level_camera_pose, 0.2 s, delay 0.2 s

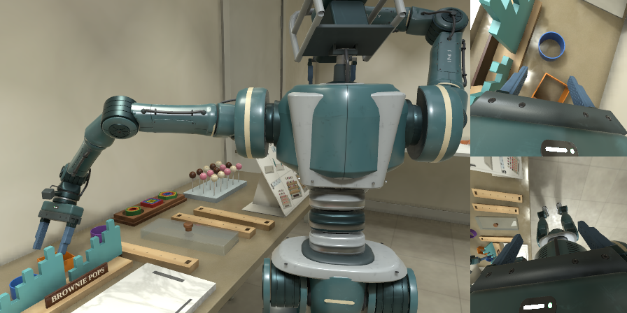R 293 25 1108, 0 100 0, 98 0 -17, 110. L -513 441 895, -19 85 -50, -93 0 36, 79. Base. Camera 527, 0 21 98, 100 2 0
R573506527500600500598500483110 L372610474481585450407500536079 B500500500

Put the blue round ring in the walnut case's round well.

L365613456493585448401500513079
